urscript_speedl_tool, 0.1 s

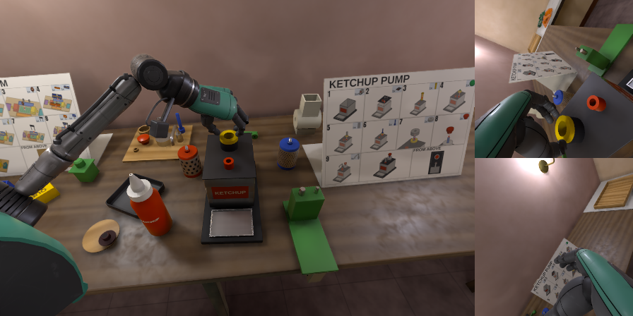R 386 -66 163, -59 37 72, 81 26 53, 96, tips 15 -12 123, 21 106 124, 4 106 125, -13 107 122, -28 104 102. L -40 327 428, 8 92 39, -100 7 3, 36, tips 15 -22 125, 23 -75 125, 7 -71 125, -10 -40 62, -21 -40 57. Base. Head 22 39. Camera 518, -3 70 71, 100 4 0

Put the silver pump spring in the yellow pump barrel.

speedl(in_tool([0.000, 0.000, 0.000, 0.00, 0.00, 0.00]), a=5) # right
rq_move(0) # right
set_thumb([0.000, 0.000, 0.000]) # right
set_index([0.000, 0.000, 0.000]) # right
set_middle([0.000, 0.000, 0.000]) # right
set_ring([0.000, 0.000, 0.000]) # right
set_little([0.000, 0.000, 0.000]) # right
speedl(in_tool([0.000, 0.006, -0.049, 0.00, 0.00, 0.00]), a=5) # left
rq_move(145) # left
set_thumb([-0.004, 0.059, -0.002]) # left
set_index([-0.002, -0.053, 0.007]) # left
set_middle([0.000, -0.064, 0.000]) # left
set_ring([0.000, 0.000, 0.000]) # left
set_little([0.000, 0.000, 0.000]) # left
set_base([0.000, 0.000, 0.00])
set_head([0.00, 0.00])
